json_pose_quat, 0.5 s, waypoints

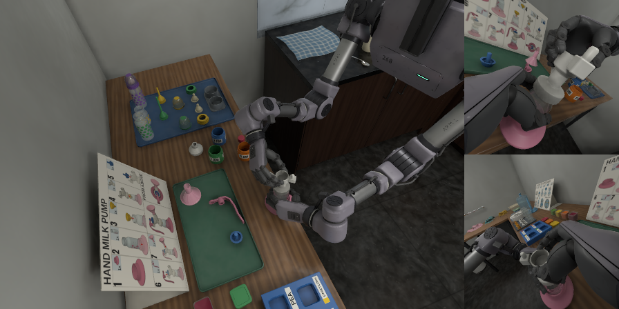R 551 -20 987, -37 73 -57, 89 45 0, 33, tips 13 22 124, 22 69 125, 5 72 125, -12 66 122, -33 71 109. L 544 -23 883, -40 -81 -43, -90 44 0, 40, tips 13 -20 123, 23 -73 125, 5 -76 125, -12 -44 56, -28 -40 50. Base. Camera 911 308 1733, -30 -53 -79, -82 57 -7
{"right": {"position": [0.551, -0.020, 0.987], "rotation": [0.392, -0.464, -0.756, -0.243], "gripper": 0.033, "thumb": [0.013, 0.022, 0.124], "index": [0.022, 0.069, 0.125], "middle": [0.005, 0.072, 0.125], "ring": [-0.012, 0.066, 0.122], "little": [-0.033, 0.071, 0.109]}, "left": {"position": [0.544, -0.023, 0.883], "rotation": [0.455, 0.446, -0.718, 0.281], "gripper": 0.040, "thumb": [0.013, -0.020, 0.123], "index": [0.023, -0.073, 0.125], "middle": [0.005, -0.076, 0.125], "ring": [-0.012, -0.044, 0.056], "little": [-0.028, -0.040, 0.050]}, "base": [0.000, 0.000, 0.000]}

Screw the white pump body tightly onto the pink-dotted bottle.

{"right": {"position": [0.550, -0.022, 0.986], "rotation": [0.369, -0.529, -0.714, -0.272], "gripper": 0.018, "thumb": [0.024, 0.065, 0.106], "index": [0.021, 0.044, 0.116], "middle": [0.005, 0.055, 0.119], "ring": [-0.012, 0.058, 0.120], "little": [-0.036, 0.067, 0.109]}, "left": {"position": [0.546, -0.022, 0.884], "rotation": [0.437, 0.491, -0.685, 0.314], "gripper": 0.024, "thumb": [0.021, -0.064, 0.105], "index": [0.021, -0.050, 0.118], "middle": [0.005, -0.053, 0.117], "ring": [-0.012, -0.043, 0.056], "little": [-0.027, -0.040, 0.051]}}
